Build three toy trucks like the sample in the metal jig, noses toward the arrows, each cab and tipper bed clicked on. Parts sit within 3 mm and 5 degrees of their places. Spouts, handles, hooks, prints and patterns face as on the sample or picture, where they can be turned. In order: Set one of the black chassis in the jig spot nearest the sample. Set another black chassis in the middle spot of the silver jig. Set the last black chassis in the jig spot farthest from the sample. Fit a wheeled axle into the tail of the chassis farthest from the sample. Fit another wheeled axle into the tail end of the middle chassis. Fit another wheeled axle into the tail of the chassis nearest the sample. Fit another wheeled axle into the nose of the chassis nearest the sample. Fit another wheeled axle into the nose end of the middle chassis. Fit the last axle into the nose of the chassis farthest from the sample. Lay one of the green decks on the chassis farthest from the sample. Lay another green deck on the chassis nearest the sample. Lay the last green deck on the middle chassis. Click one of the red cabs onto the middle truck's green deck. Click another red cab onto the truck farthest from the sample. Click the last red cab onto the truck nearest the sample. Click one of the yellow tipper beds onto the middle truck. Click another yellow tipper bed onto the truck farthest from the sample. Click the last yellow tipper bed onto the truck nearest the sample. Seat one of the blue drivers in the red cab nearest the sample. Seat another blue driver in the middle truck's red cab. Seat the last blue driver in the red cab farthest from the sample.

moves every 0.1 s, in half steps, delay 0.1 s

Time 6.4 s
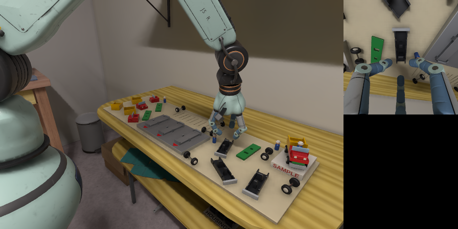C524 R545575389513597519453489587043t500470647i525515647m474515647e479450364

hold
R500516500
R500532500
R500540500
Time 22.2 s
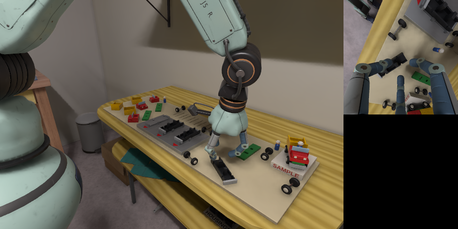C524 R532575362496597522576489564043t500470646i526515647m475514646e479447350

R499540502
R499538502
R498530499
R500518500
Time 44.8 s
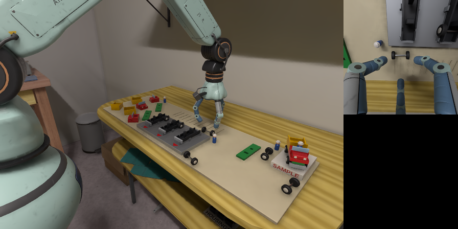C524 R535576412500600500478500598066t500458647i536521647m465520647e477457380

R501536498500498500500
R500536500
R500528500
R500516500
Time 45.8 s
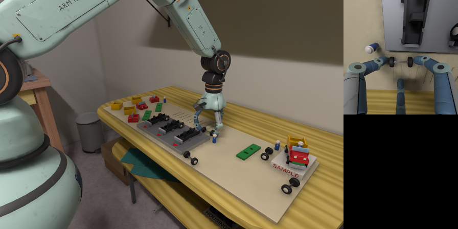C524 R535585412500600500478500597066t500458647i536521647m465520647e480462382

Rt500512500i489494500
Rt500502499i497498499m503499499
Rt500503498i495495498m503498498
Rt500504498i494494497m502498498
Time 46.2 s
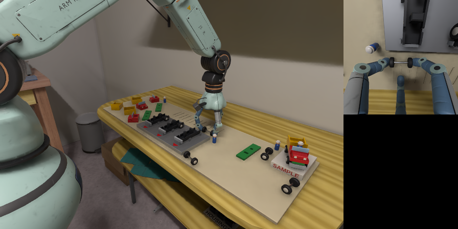C524 R535585412500600500478500597050t500466647i529519647m474515647e480462382

R500496500t500507499i493493498m505497499
R497476498t500507499
R489452495502502497500i494493498
R462432477512502487500
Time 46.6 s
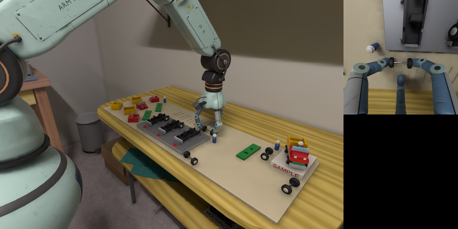C524 R535583412500600500478500597046t500466647i528518647m478513645e479461381

R435430463521504478500
R428462460521504478500
R440504467516504482500i495492498
R468522479510502490500
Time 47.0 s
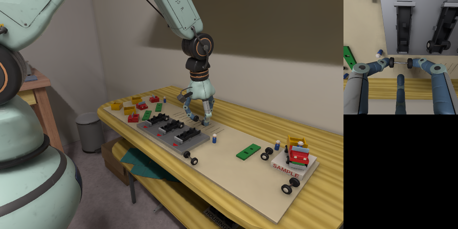C524 R524571406514598512479491597045t500466647i528518647m479512645e466443373

R489518492
R498510499
R500504500
hold
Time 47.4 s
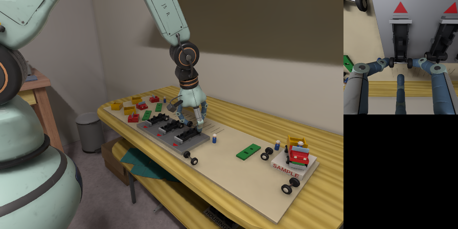C524 R520574404519597517480487597045t500466647i528518647m479512645e465441372

Ri495491498
hold
R500504500498496499500
R500506503497492498500
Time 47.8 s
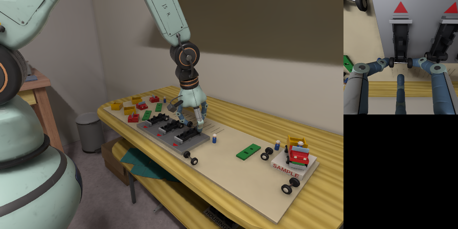C524 R520574404518597516479488597045t500466647i528518647m479512645e465441372

R500508503
R500510500
R500512500
R500512500
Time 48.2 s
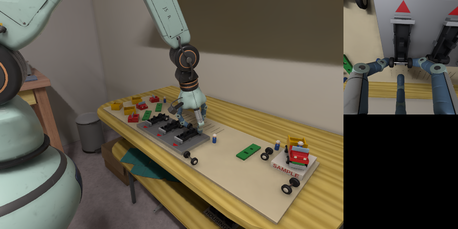C524 R520576404519597516476489597045t500466647i528518647m479512645e466442373

R500510500
R500510500
R500512500
R500512500
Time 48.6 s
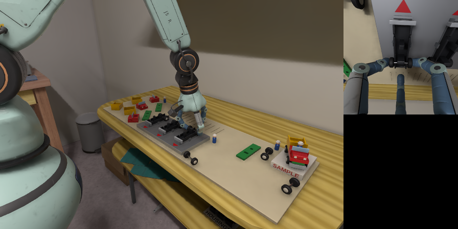C524 R520579404519597516476489597045t500466647i528518647m479512645e467444373

hold
R500502500
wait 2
Rt500506498i495494498
R500498500t500502499i498497499
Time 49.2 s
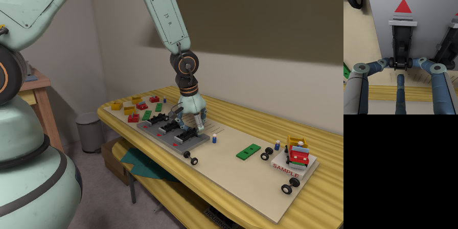C524 R520580404519597516476489597045t500466647i528518647m479512645e468445374

Rt500499500i501500500m499500500
Rt500497500i502501500m497502500
Rt500495500i504502500m495503500
Rt500492500i508503500m489507501
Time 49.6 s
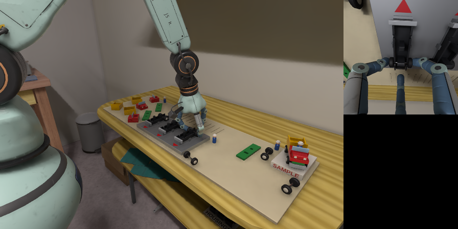C524 R520580404519597516476489597048t500464647i530519647m478513645e468445374

Rt500495500i506502500m489506501
Rt500498500i503501500m491505501
Rt500501500
hold
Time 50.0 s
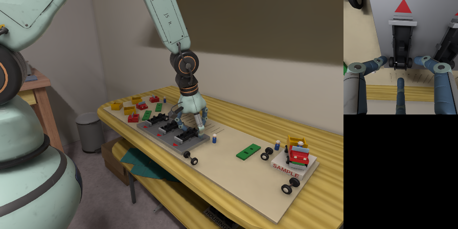C524 R520580404519597516476489597065t500458647i536521647m467519646e468445374

R500492500
R500470500
R502446497501506498500
R508428489500526500500
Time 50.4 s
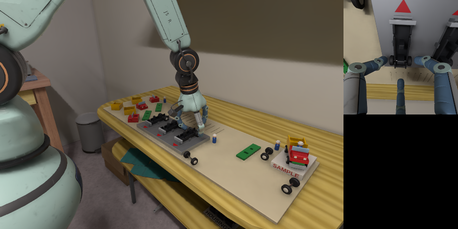C524 R520577404519597516476489597066t500459647i536521647m465520646e466443373

R515430479500548500500
R524458470500570500500
R530486465502584501500
R533498465502590501500
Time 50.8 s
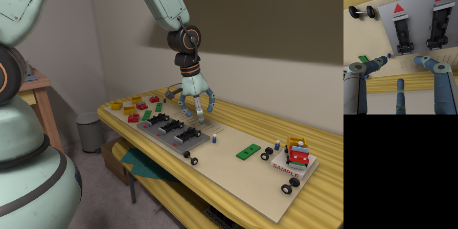C524 R523564399523597509509489599066t500459647i536521647m465520646e459436369

R534500463500592500500
R534502463500594500500
R534502463500594500500
R533500462500592500500
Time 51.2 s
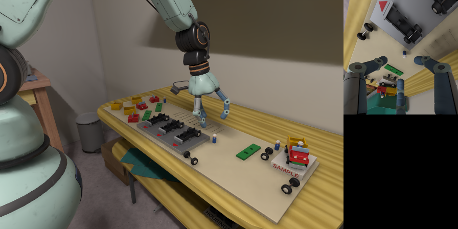C524 R530564391524597493569488571066t500459647i536521647m465520646e463439370

R533500462500590500500
R533500462500590500500
R534500463500592500500
R535500461500592500500
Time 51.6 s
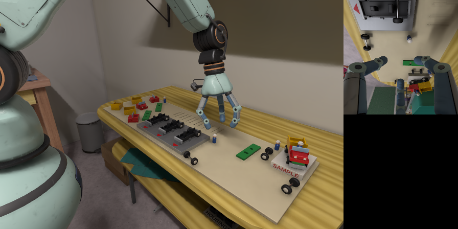C524 R537564382513597480599489512066t500459647i536521647m465520646e470444370

R534502460500590500500
R534502460501590498500
R534500460500590497500
R534500460498590499500
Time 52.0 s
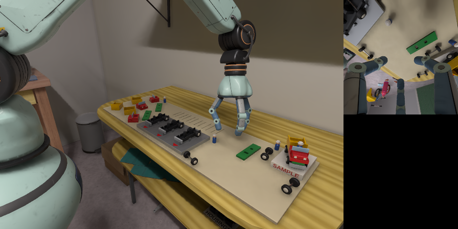C524 R544564374498597476584489447066t500459647i536521647m465520646e478452367

R534502460500590500500
R535502459500590500500
R533500457500590500500
R532500459501588498500
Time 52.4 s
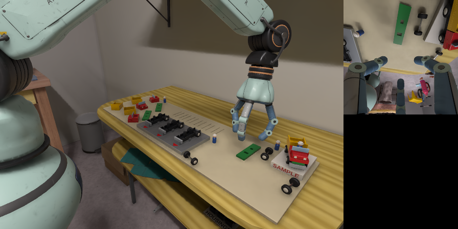C524 R551564365483597482531488406066t500459647i536521647m465520646e487460361

R532500459501590498500
R533500457500590500500
R533502457500590500500
R531502458500590500500
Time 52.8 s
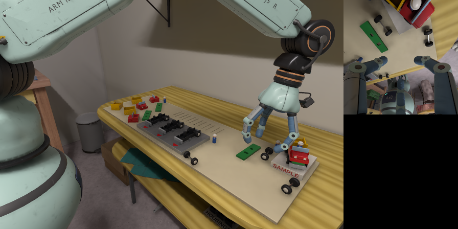C524 R558564356476597497465488407066t500459647i536521647m465520646e494467352

R531502458500590500500
R529508460500588500500
R528518461498584499500
R522538469498568499500
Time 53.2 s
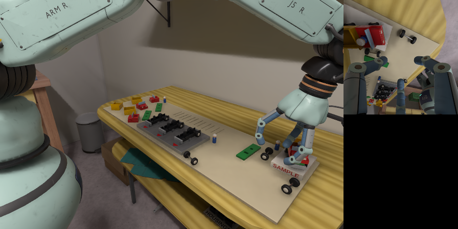C524 R564565348479597513414488450066t500459647i536521647m465520646e497472343

R515548479500546500500
R507542490500522500500
R504524498
R500510500
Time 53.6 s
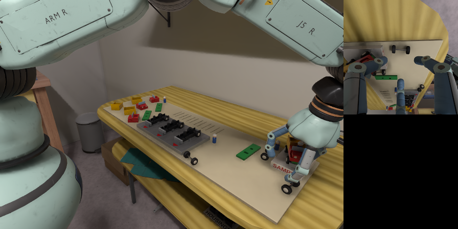C524 R568573343484597519402488484066t500459647i536521647m465520646e499476339

R500502500500500500500
hold
hold
R501514498500506500500
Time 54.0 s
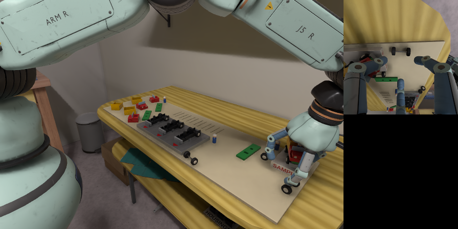C524 R568574343485597519402488484066t500459647i536521647m465520646e499477339

R501530498500510500500
R501538498500508500500
R501536498500504500500
R501528498
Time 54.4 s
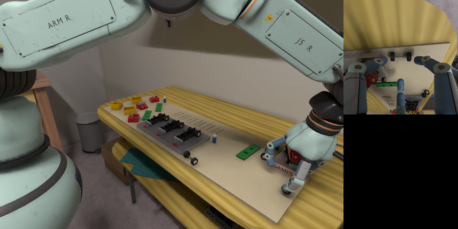C524 R568581343485597520401487489066t500459647i536521647m465520646e500480338

R500516500
R500508500
hold
R500500500
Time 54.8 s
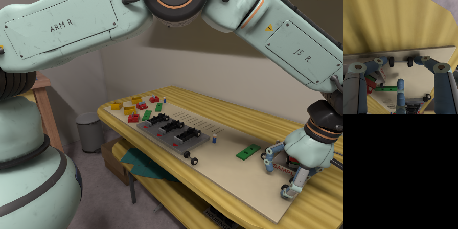C524 R569584342486597520401487490066t500459647i536521647m465520646e501482338

hold
Rt500506500i495497500m504498501
Rt500512500i489494500m510494501
Rt500512500i489494500
Rt500502499i497498499m503499499
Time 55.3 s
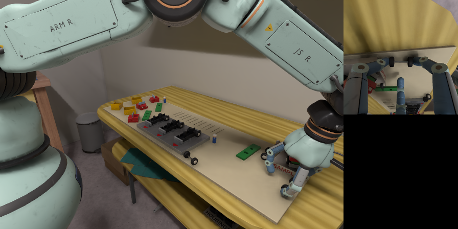C524 R568584342486597520401487490053t500466647i530518647m470517647e501482338

Rt500503498i495494497m503498498
Rt500504498m503499498
R500496500t500508498i493493497m505497498
R496476502498498499500i494493498
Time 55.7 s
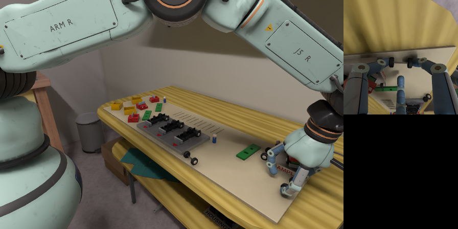C524 R568584342486597520401487490048t500466646i528518646m475515645e501482338

R491450506498494499500
R472426522498480499500m501499500
R453414538497464498500
R436424550496452495500
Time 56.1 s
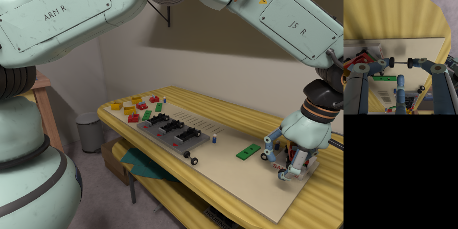C524 R564572345485597517403489480046t500467646i528519646m478513644e498474340

R424446556495444494500
R418468562495440494500i495491498
R414484564495438494500
R414494564496438492500
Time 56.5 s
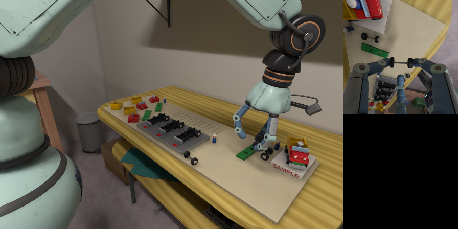C524 R548562358485599507419492442046t500467646i528519646m478513644e486455350

R415498562497438493500
R415498562500436493500
R415500562500438493500
R415500562501438491500
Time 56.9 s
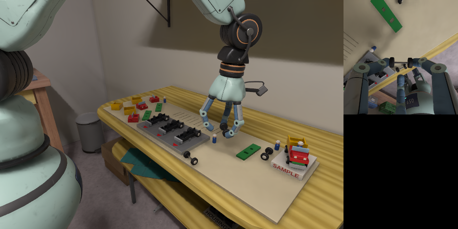C524 R530561371491600500455496411046t500467646i529518646m478513644e473443358

R415502562503438492500
R417514561503438492500
R423532555505444494500
R439550543504456495500
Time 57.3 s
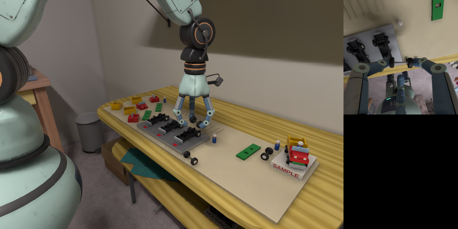C524 R512564385498600498500498400046t500467646i529518646m478513644e461436364

R459560529504470498500
R479550515503486500500
R495528504500496500500
R500512500
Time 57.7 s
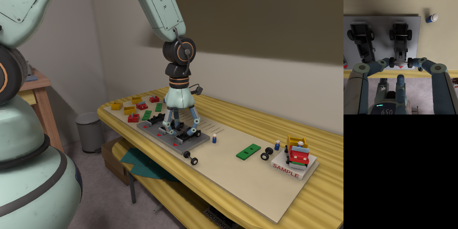C524 R504574390500600500519500402046t500467646i529518646m478513644e462438370

hold
hold
hold
R498500499502500501500
R495502496502498501500
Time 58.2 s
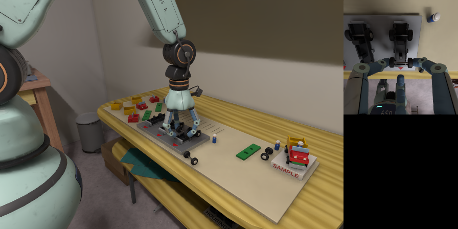C524 R504575390500600500519500402046t500467646i529518646m478513644e463439370

R495506496502496501500i495491498
R498510499
R500512500
R500512500
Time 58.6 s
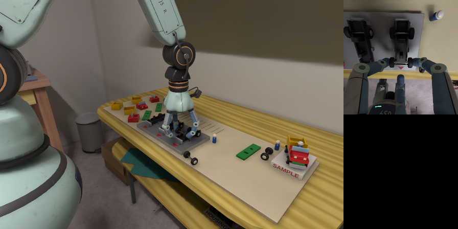C524 R503576390499600501521501402046t500467646i529518647m478513644e463439370

R500510500
R500510500
R500512500
R500512500
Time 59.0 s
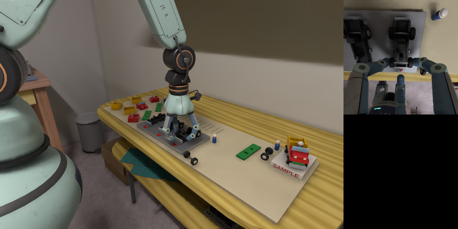C524 R504579390499600501520501402046t500467646i529518647m478513644e465441371

R500510500
R500508500
hold
hold
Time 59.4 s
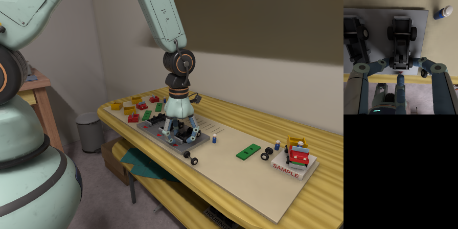C524 R504581390499600501520501402046t500467646i529518647m478513644e466442372

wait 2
R500500500t500504499i497494499
R500498500t500501500i499499500
Rt500498500i501501500m499501500
Rt500496500i503502500m497502500
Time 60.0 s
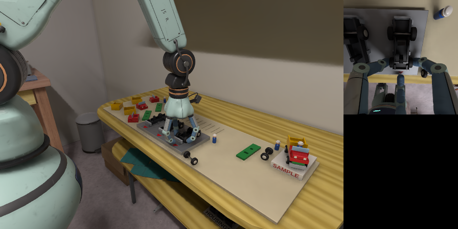C524 R504581390499600501520501402047t500466647i530518647m478513644e466442372

Rt500494500i506503500m491505501
Rt500493500i507503500m489506502
Rt500496500i503501500m490506502
Rt500499500
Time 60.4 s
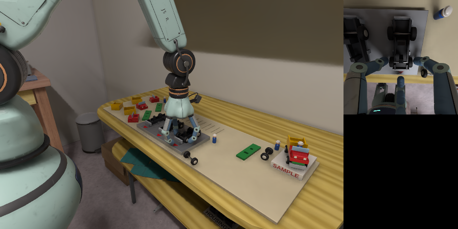C524 R504581390499600501520501402060t500460647i535521647m471517645e466442372

R500496500m499501501
R500476500t500505499i494496499m506496499
R501450496t500501500i499499500m501499500
R504426481500508500500t500507499i491494498m508495498
